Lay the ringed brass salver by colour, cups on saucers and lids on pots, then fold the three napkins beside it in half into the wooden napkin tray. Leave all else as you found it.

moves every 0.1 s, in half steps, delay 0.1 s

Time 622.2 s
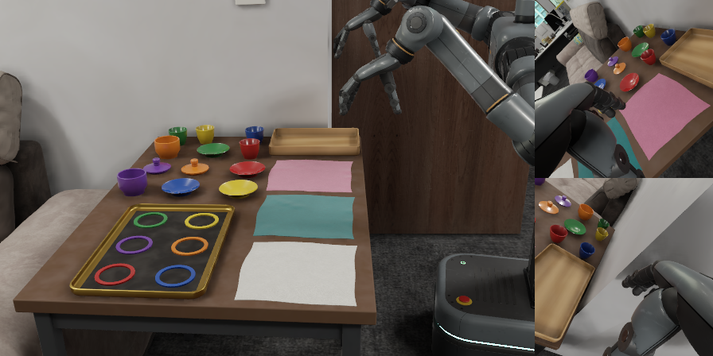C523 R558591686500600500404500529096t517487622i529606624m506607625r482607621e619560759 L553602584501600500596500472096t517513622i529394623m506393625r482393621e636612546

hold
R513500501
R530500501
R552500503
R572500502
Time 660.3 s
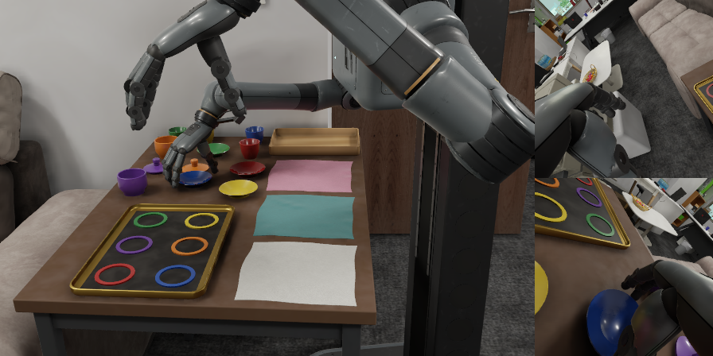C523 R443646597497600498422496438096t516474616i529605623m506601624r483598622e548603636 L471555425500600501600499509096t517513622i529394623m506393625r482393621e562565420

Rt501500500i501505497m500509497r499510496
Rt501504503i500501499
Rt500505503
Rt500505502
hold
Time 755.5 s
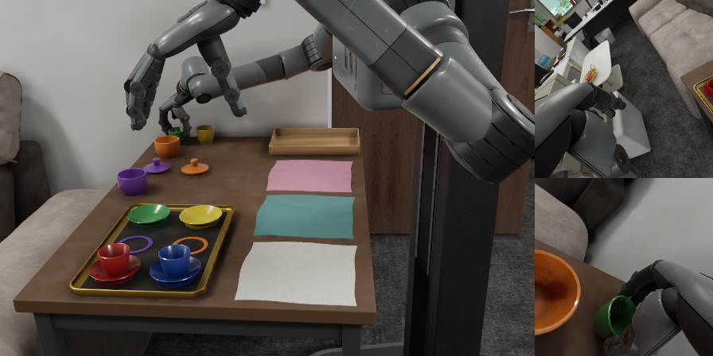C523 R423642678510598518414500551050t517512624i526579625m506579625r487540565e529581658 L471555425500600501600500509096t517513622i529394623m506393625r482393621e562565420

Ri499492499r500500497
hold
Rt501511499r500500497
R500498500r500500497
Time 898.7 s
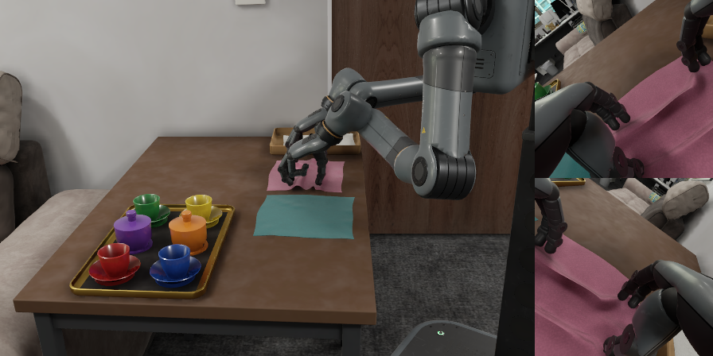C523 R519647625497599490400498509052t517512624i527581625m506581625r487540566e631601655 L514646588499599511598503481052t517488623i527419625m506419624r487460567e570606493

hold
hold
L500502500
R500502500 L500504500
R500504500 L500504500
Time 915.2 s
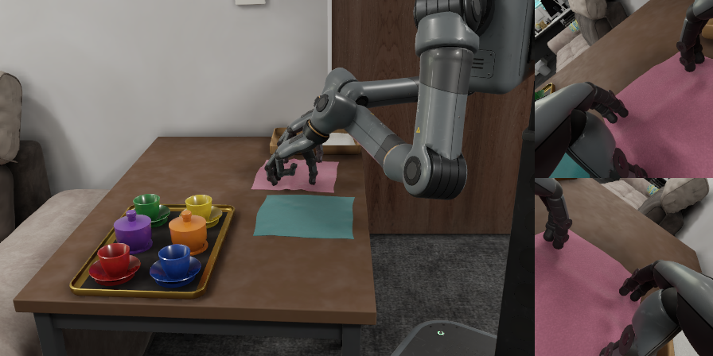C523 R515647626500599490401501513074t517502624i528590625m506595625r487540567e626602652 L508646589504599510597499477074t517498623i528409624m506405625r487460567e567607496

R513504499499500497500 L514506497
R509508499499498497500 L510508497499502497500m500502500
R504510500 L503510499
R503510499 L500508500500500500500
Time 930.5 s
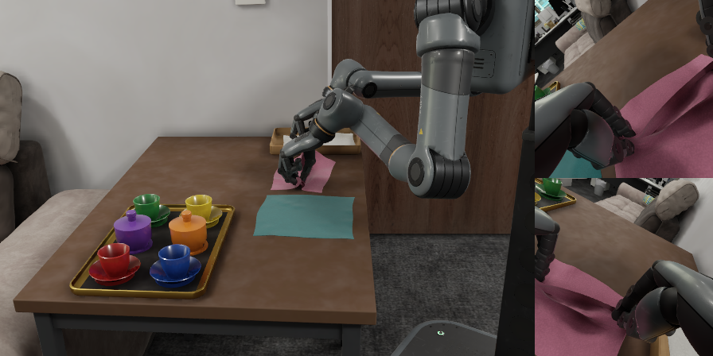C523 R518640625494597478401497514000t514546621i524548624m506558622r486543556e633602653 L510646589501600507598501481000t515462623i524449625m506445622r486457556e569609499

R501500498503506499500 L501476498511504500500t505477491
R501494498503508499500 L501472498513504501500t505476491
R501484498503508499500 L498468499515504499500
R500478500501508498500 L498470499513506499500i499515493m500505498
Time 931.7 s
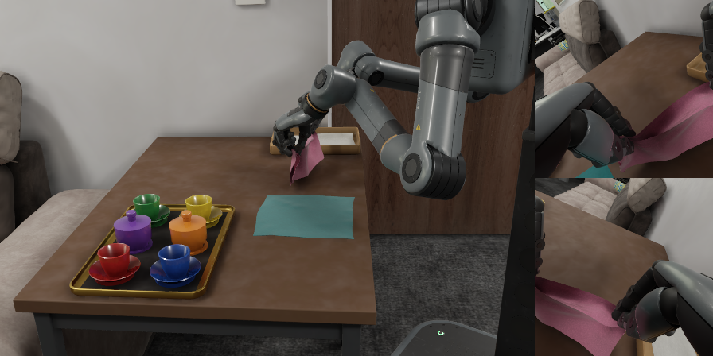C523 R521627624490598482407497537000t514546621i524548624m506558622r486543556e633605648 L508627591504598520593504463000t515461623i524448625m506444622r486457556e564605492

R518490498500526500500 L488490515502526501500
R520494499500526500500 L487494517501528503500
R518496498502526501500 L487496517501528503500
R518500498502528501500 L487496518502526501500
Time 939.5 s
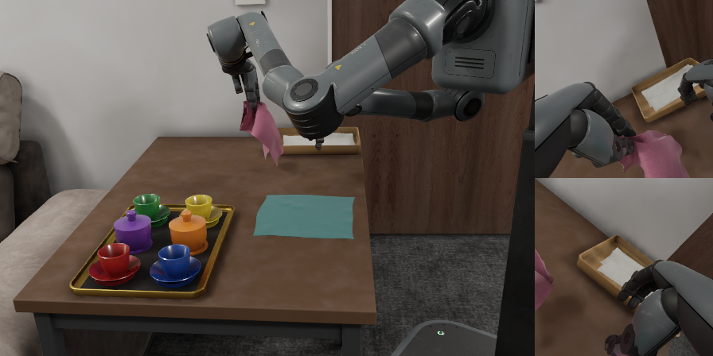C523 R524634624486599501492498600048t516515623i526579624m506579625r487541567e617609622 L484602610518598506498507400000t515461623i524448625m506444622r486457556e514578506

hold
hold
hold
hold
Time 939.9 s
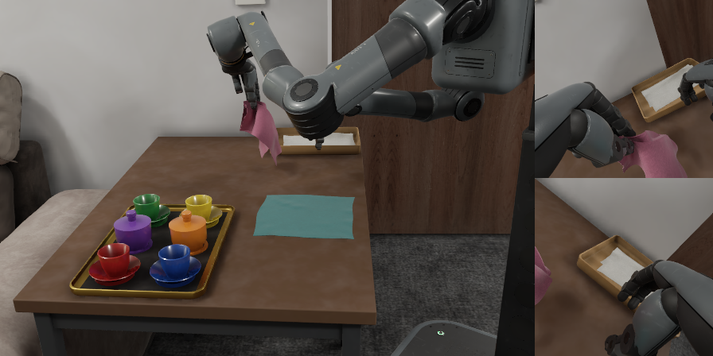C523 R524634624486599501492498600048t516515623i526579624m506579625r487541567e617609622 L484602610518598506498507400000t515461623i524448625m506444622r486457556e514578506

hold
hold
hold
hold
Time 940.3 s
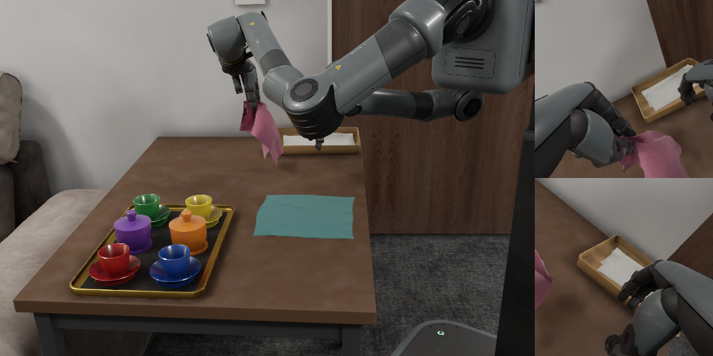C523 R524634624486599501492498600048t516515623i526579624m506579625r487541567e617609622 L484602610518598506498507400000t515461623i524448625m506444622r486457556e514578506

L501500503499492502500
R500500500500498500500 L503502508502484501500
R500500500500496500500 L507502511502476501500
R502500501500494500500 L506504513500470500500
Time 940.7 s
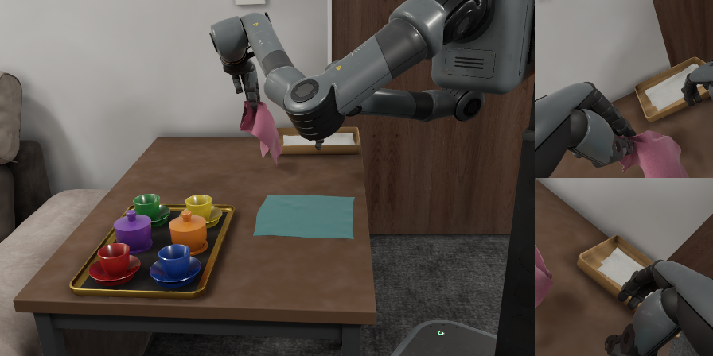C523 R524634624486599501491498600048t516515623i526579624m506579625r487541567e617609622 L485602610517598508504507400000t515461623i524448625m506444622r486457556e514578506

R502500501500492500500 L506502517500466500500
R500500500500492500500 L506502517500466500500
R500498500500490500500 L506504517502468501500
R500500500500488500500 L506504517502466501500
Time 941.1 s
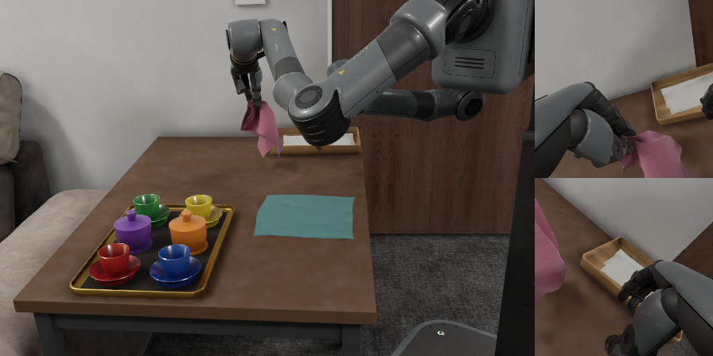C523 R524634624486599500486498599048t516515623i526579624m506579625r487541567e618609624 L486603614515598511528507404000t515461623i524448625m506444622r486457556e517581505

R500500500500486500500 L507504515501466498500
R500498500500486500500 L507504515501466498500
R500500500500486500500 L502508511502468501500
R496500500500484500500 L496512505502472501500
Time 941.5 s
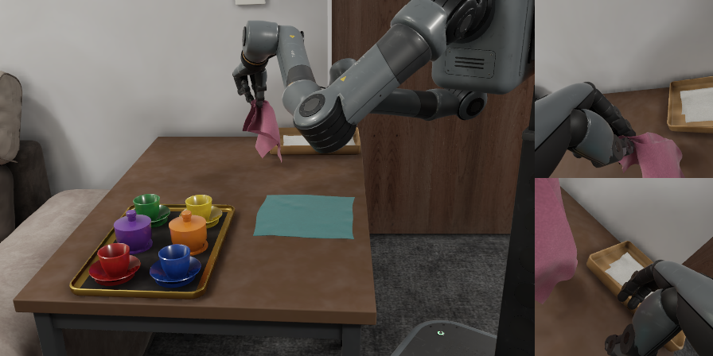C523 R524634624487599499476498597048t516515623i526579624m506579625r487541567e620609626 L487604618512598516552507415000t515461623i524448625m506444622r486457556e519585507

R491498501500484500500 L489518496501482498500
R486498503500484500500 L481524488501492498500
R483498506500484500500 L474528484503496499500
R478496507500484500500 L472530479503496499500
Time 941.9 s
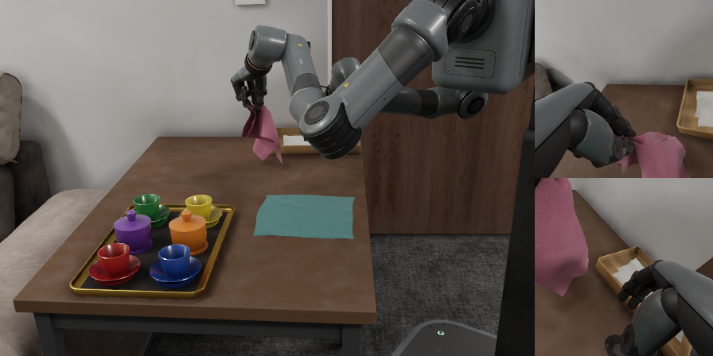C523 R522634624487599497464498593048t516515623i526579624m506579625r487541567e621609629 L485608617511598518564507423000t515461623i524448625m506444622r486457556e522588507

R474496507500484500500e485490522 L474530479501496498500
R472496506500484500500e481484533 L474530479501496498500
R470496506502484501500e477478543 L474528477503498499500
R467496507500484500500e474476546 L474530477
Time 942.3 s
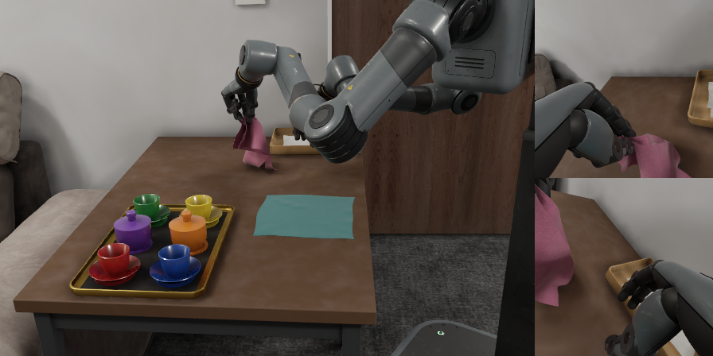C523 R517633626488599496453498588048t516515623i526579624m506579625r487541567e618607634 L479614613511597520566507425000t515461623i524448625m506444622r486457556e524589504

R467496507500484500500e474476541 L474528477501500498500
R467496507500486500500e479480528 L474530477
R467494507500486500500 L474530477501500498500
R469494508500488500500 L475528476
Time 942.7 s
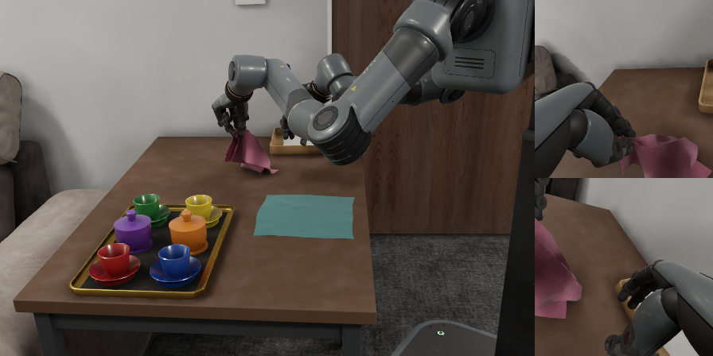C523 R509633627489599495442498582048t516515623i526579624m506579625r487541567e611601643 L472622607513597521566507426000t515461623i524448625m506444622r486457556e525588500

R472496506499490502500e482486513 L475528476
R476498506499490502500e485482518 L476528478503500499500
R479498505500492500500e484482520 L478526479
R483496504500494500500e485484516 L483522483
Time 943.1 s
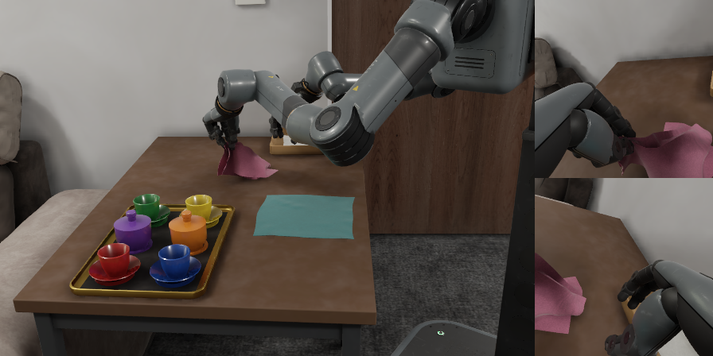C523 R503632628489599494436498577048t516515623i526579624m506579625r487541567e608599645 L468627603514597522566507426000t515461623i524448625m506444622r486457556e526588499

R489498502500496500500e490490509 L486516486
R493498502 L489512489500500500500
R497500501500498500500
L498502499
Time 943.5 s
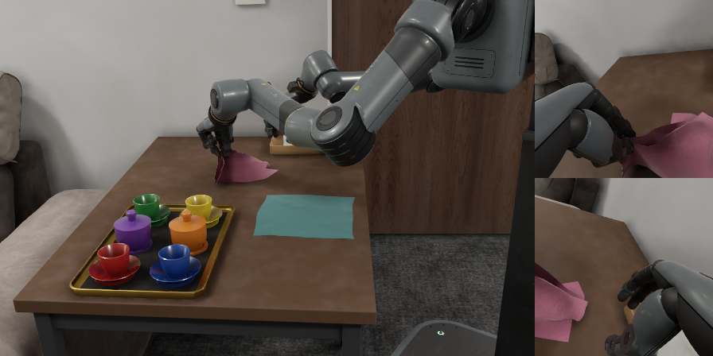C523 R500632629490599494434498575048t516515623i526579624m506579625r487541567e606596647 L464631600514596522566508426000t515461623i524448625m506444622r486457556e526588498

R500500500
hold
hold
R494502493500496500500t500495500i500504500m500504499
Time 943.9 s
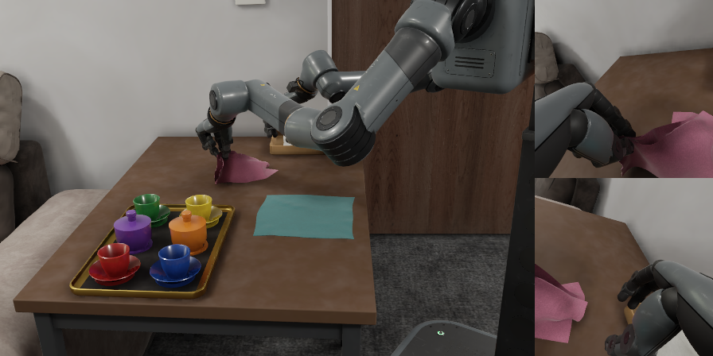C523 R500632629490599494433498575048t516515623i526579624m506579625r487541567e606596647 L464632600514596522566507426000t515461623i524448625m506444622r486457556e526588498

R484504485501492498500i500505500
R474508479503486497500
R468510473504482495500m500502500
R466512472504480495500
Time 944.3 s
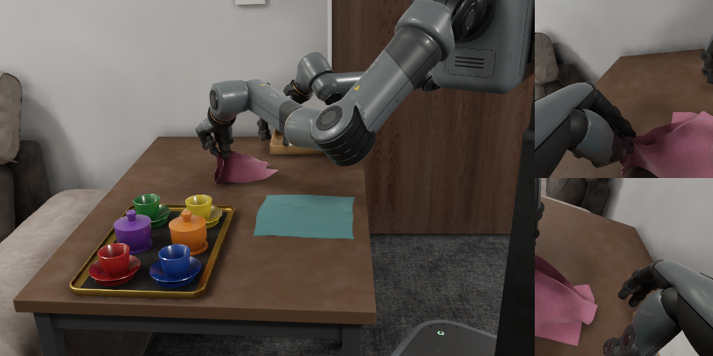C523 R496633626492600494428498569056t516510623i527583624m506583624r487541567e603595646 L464632600514597522566507426000t515461623i524448625m506444622r486457556e526588498

R464512469504480495500
R466514472504482495500
R469516475503482497500
R477526481
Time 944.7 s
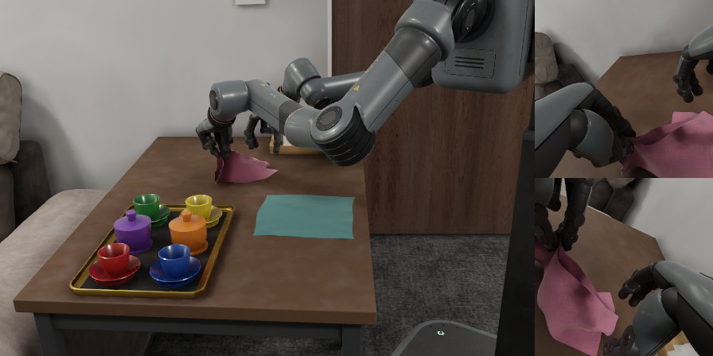C523 R489636619497600497418500558057t516510623i527584624m506584624r487541567e595591642 L464632600514597522566507426000t515461623i524448625m506444622r486457556e526588498

R486534486500496500500
R493536491
R497532497e498500495
R500528500
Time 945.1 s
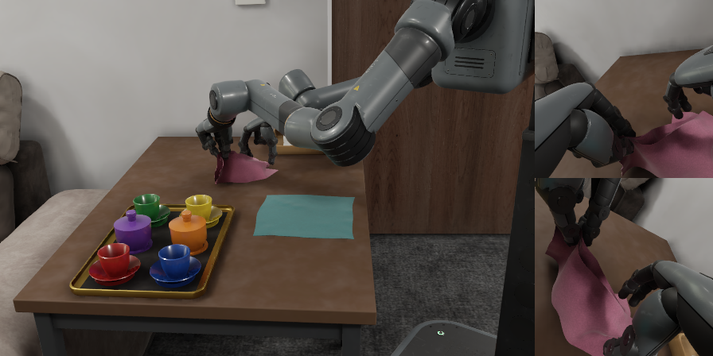C523 R486643617498600497416500555057t516510623i527584624m506584624r487541567e592591638 L464632600514597522566507426000t515461623i524448625m506444622r486457556e526588498

R501520503
hold
R500502500
R500500500
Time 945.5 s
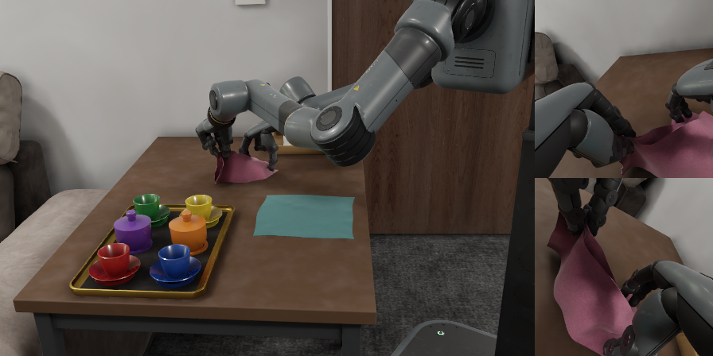C523 R486647617498600497416500555057t516510623i527584624m506584624r487541567e592591638 L464632600514597522566507426000t515461623i524448625m506444622r486457556e526588498

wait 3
Rt501506500i499494500m500495500
R500498500
Rm500495500
R500498500t500504500i500495500m500495500
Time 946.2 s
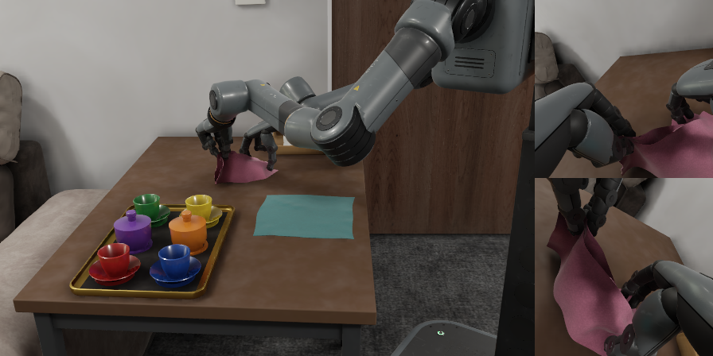C523 R486647617498600497416500555048t517515623i526579624m506580624r487541567e592591638 L464632600514597522566507426000t515461623i524448625m506444622r486457556e526588498

Rt500504500i500496500m500495500
Ri500495500m500495500
Rt500503500i500496500m500495500
Rt500503500i500496500m500495500
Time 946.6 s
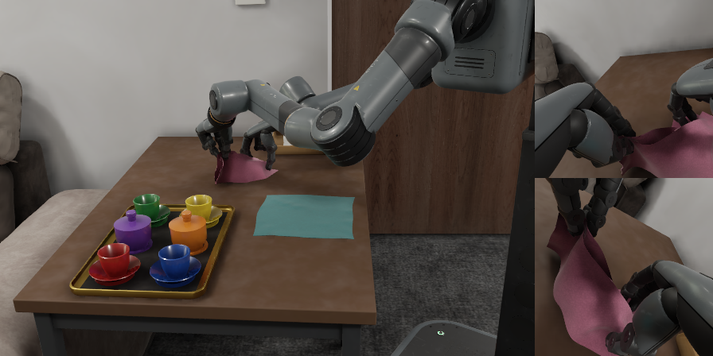C523 R486647617498600497416500555039t517519623i526574624m506574624r487541567e592591638 L464632600514597522566507426000t515461623i524448625m506444622r486457556e526588498

Rt500504500i500496500m500495500
Rt500504500i500496500m500495500
Rt500504500i500496500m500495500
Rt500504500i500496500m500495500
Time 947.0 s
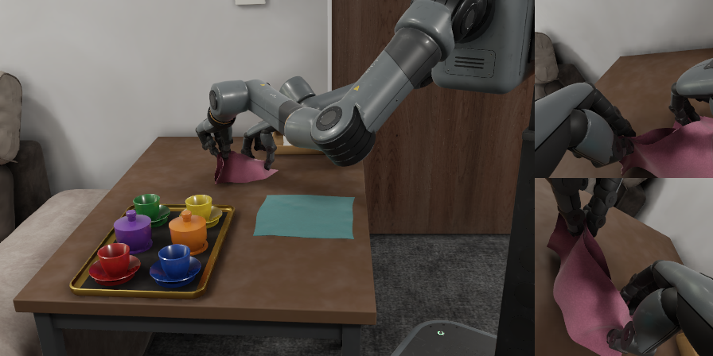C523 R486647617498600497416500555030t517522623i526569624m506568624r487541567e592591638 L464632600514597522566507426000t515461623i524448625m506444622r486457556e526588498

Rt500504500i500496500m500495500
Rt500504500i500496500m500495500
Rt500504500i500496500m500495500
Rt500504500i500496500m500495500
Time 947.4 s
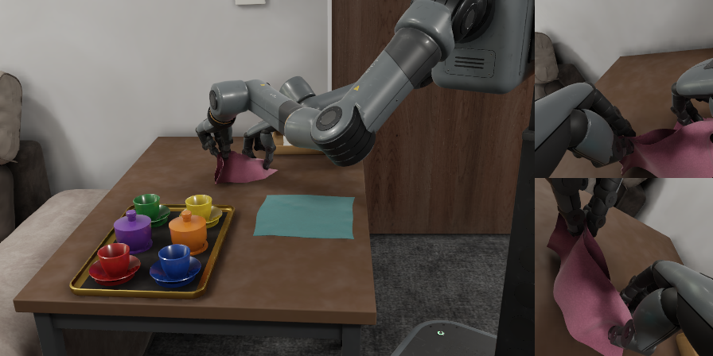C523 R486647617498600497416500555020t517527623i525564624m506562624r487541567e592591638 L464632600514597522566507426000t515461623i524448625m506444622r486457556e526588498

Rt500504500i500496500m500495500
Rt500504500i500496500m500495500
Rt500504500i500495500m500495500
Rt500504500i500495500m500495500
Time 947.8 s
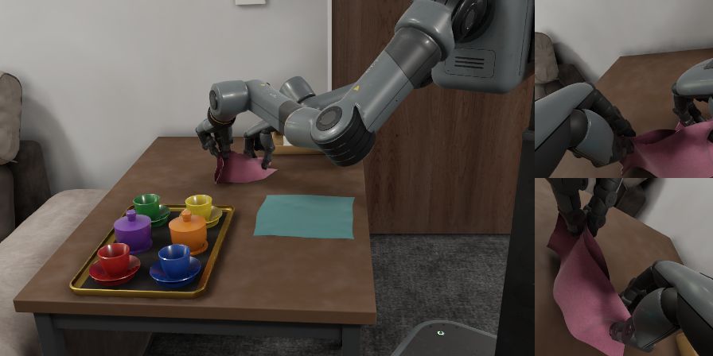C523 R486647617498600497416500555010t517531624i525560625m506556625r487541567e592591638 L464632600514597522566507426000t515461623i524448625m506444622r486457556e526588498

Rt500505500i500495500m500495500
Rt499505500i500495500m500495500
Rt499505500i500495500m500495500
Rt500505500i499495500
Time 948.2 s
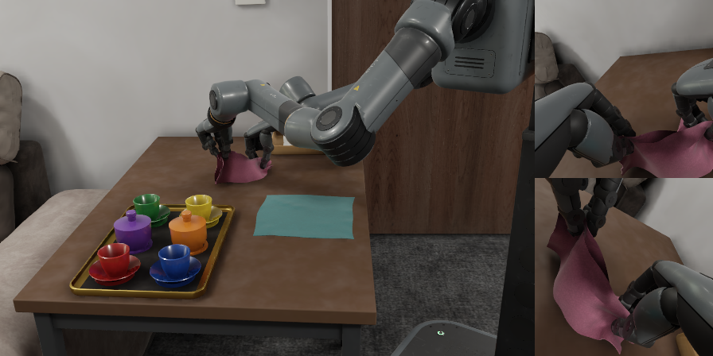C523 R486647617498600497416500555000t517536624i524554625m506550625r487541567e592591638 L464632600514597522566507426000t515461623i524448625m506444622r486457556e526588498

Rt500506500i499494499
hold
Rt501510497i500494498m500494497r500500499
Rt502519494i499490497m500490495r500500497
Rt503525490i499487495m500487493
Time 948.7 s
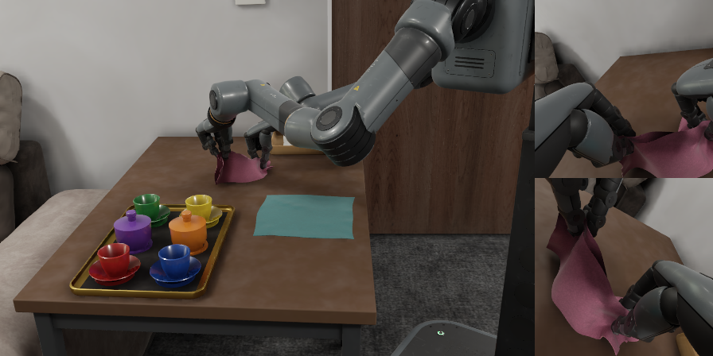C523 R486647617498600497416500555000t516536625i524552625m506550626r487541567e592591638 L464632600514597522566507426000t515461623i524448625m506444622r486457556e526588498

Rr500500497
Rr500500497
Rr500500497
Rr500500497
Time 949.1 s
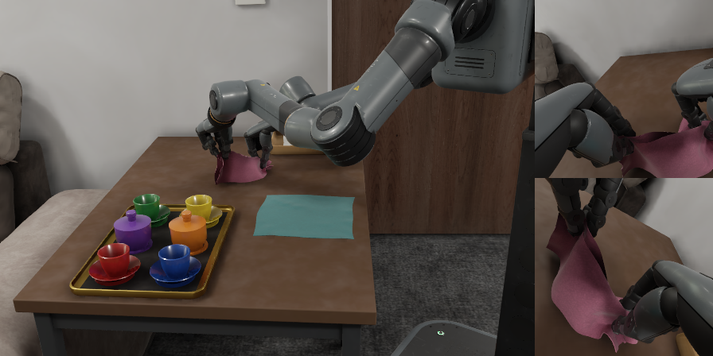C523 R486647617498600497416500555000t516536625i524551625m506549626r487541563e592591638 L464632600514597522566507426000t515461623i524448625m506444622r486457556e526588498

Rr500500497
hold
Rr500501497
hold
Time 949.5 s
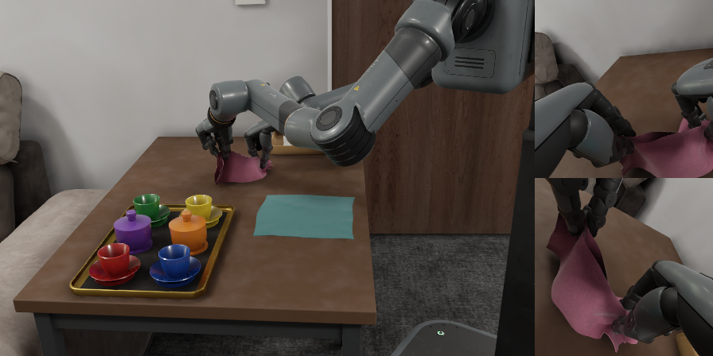C523 R486647617498600497416500555000t516536625i524551625m506549626r487541559e592591638 L464632600514597522566507426000t515461623i524448625m506444622r486457556e526588498

hold
R502496501499502502500r500501499
R502494501499504504500r500501499
R503490503499508504500 L500500500500502500500
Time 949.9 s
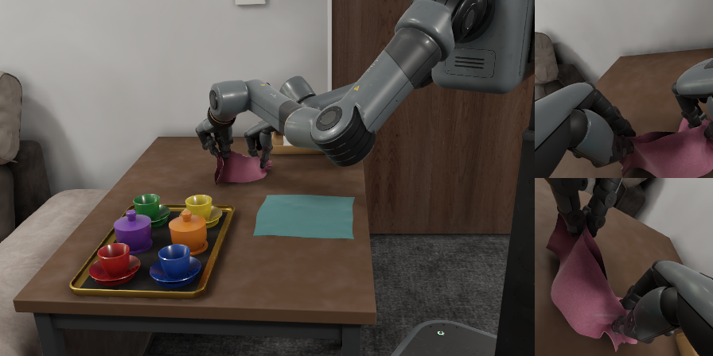C523 R486646617497600497417499555000t516537625i524551625m506548625r487542557e592591638 L464632600514596522566507426000t515461623i524448625m506444622r486457556e526588498

R503484503496510505500
R504480501495512507500 L500498500498502499500
R506478502495514507500 L500498500498502499500
R509474505495516509500 L500500500498502499500
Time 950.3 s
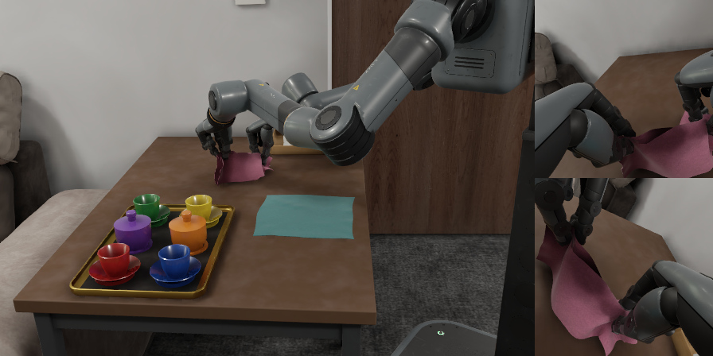C523 R486643617493600495421498561000t516537625i524551625m506548625r486543557e594592639 L464632599515597522565507425000t515461623i524448625m506444622r486457556e525588498

R509472505494516511500 L500500500498504499500
R508470507492518510500
R508470507492520510500 L498500499500504500500
R507466505494518511500 L499498497
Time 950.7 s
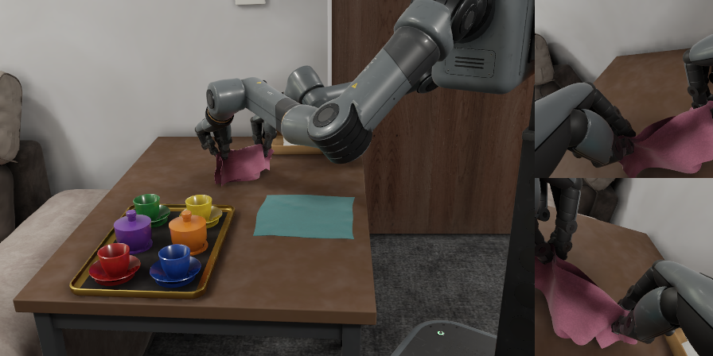C523 R488637618485598491429496571000t516537625i524551625m506548625r486543557e597594639 L464631599515597520564506423000t515461623i524448625m506444622r486457556e525587498

R509466505495514509500e506502507 L498492499498502499500
R509464505496508505500 L500480500
R507466505 L500472500
R505472504e496492511 L500472500
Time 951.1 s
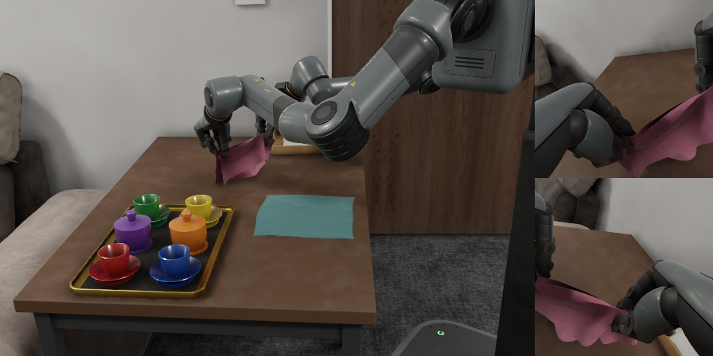C523 R489630619478597489438495578000t516537625i524551625m506548625r486543557e599595640 L464630599516597519562505422000t515461623i524448625m506444622r486457556e524586498

R503478503e494488515 L499478497
R502488501e496492511 L498486499
R502496501
L500500500
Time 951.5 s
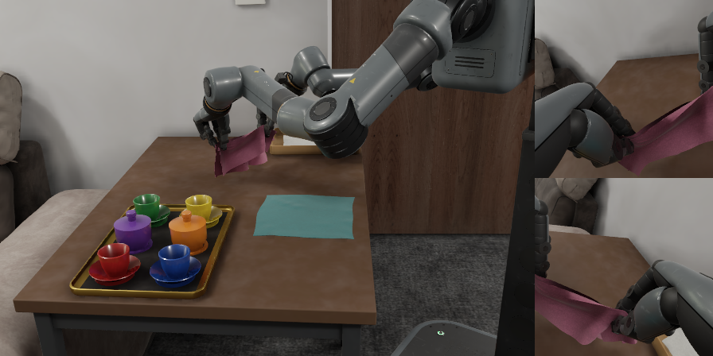C523 R490625620478597489438495578000t516537625i524551625m506548625r486543557e598593643 L463625599516597519562505422000t515461623i524448625m506444622r486457556e523584498

hold
hold
hold
hold
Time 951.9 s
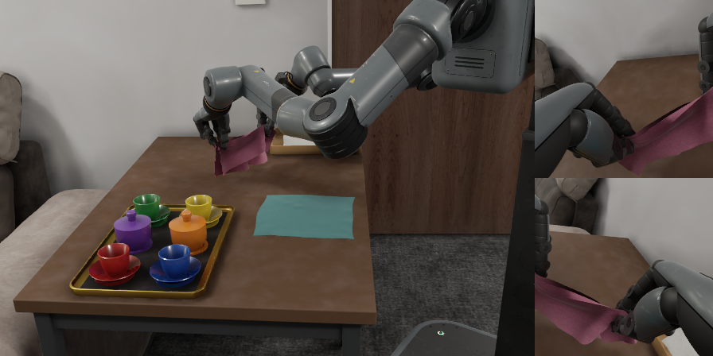C523 R490625620478597489438495578000t516537625i524551625m506548625r486543557e598593643 L463625599516597519562505422000t515461623i524448625m506444622r486457556e523584498

hold
hold
hold
hold
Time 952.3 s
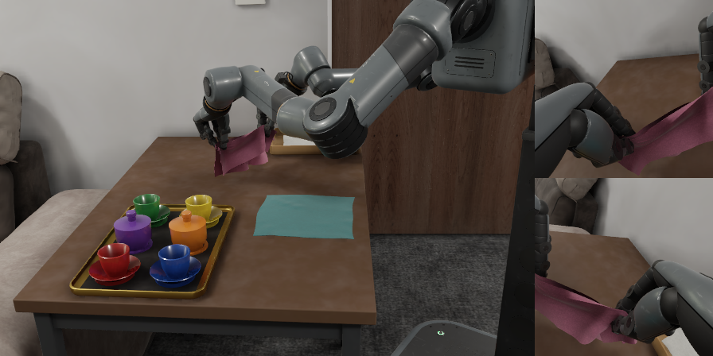C523 R490625620478597489438495578000t516537625i524551625m506548625r486543557e598594643 L463625599516597519562505422000t515461623i524448625m506444622r486457556e523584498

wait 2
Rt502520493i499492497m500494496r500500501
Rt501502498i501510502m500510499r500499505
Rt501484499i502521501m500528501r500497507
Rt501478499i502525500m500530500r500499506
Rt500477500i502518498m500521499r500499506
Rt500488500i501513498
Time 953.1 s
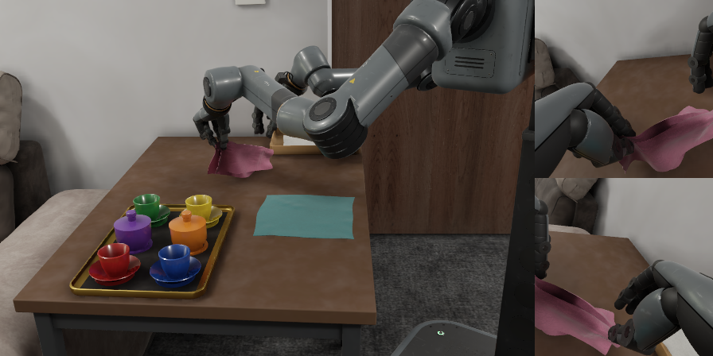C523 R490625620478597489438495578034t517522624i526570626m506575626r487541563e598594643 L463625599516597519562505422000t515461623i524448625m506444622r486457556e523584498

Ri501506499m500502499
hold
hold
hold
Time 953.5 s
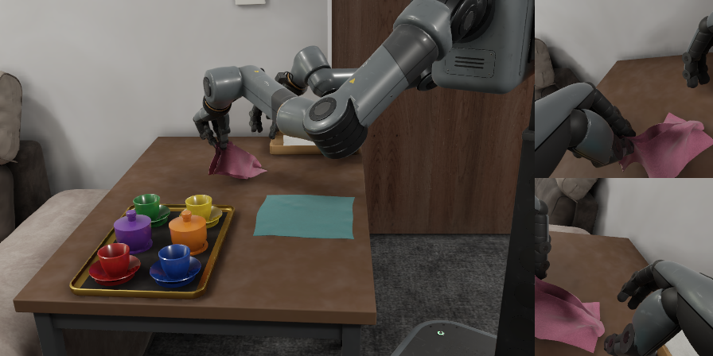C523 R490625620478597489438495578048t517515624i526578625m506579624r487540567e598594643 L463625599516597519562505422000t515461623i524448625m506444622r486457556e523584498

L502498501
R504502501 L503498503
R505504504 L505498504
R505504504503500499500 L509496505
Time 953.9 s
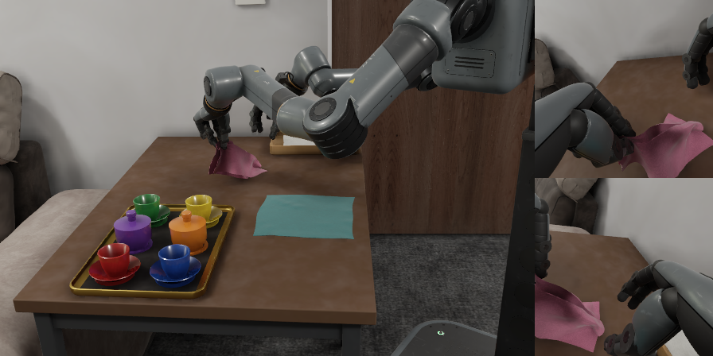C523 R490625620478597489438495578048t517515624i526578624m506579624r487540567e599594643 L464625599516597519562505422000t515461623i524448625m506444622r486457556e523584498

R510506508 L514494509502500501500
R517510513501500496500 L520490516
R520514514501500496500 L525488520501500503500
R522512515 L526484521501500503500
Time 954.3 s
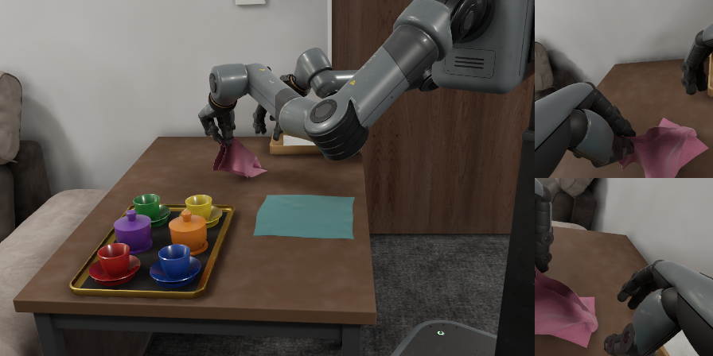C523 R493627622480597490438495578048t517515624i526578624m506579624r487540567e600594644 L467623602515597520562506422000t515461623i524448625m506444622r486457556e523585498

R523510513503502499500 L525484518
R525508507501504496500 L523482517
R528508506501504496500 L523480519499500502500
R528506504501504498500 L521480519
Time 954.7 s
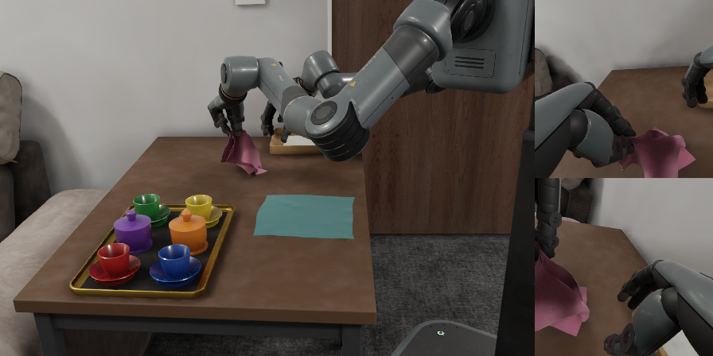C523 R498629625481598492439495579048t517515624i526578624m506579624r487540567e604596645 L472619606514597520562507422000t515461623i524448625m506444622r486457556e524586499

R531506503501504498500 L521478519
R531504503501504498500 L521478519
R529504502501504498500 L521478517499500502500
R529504502501504498500 L520476516
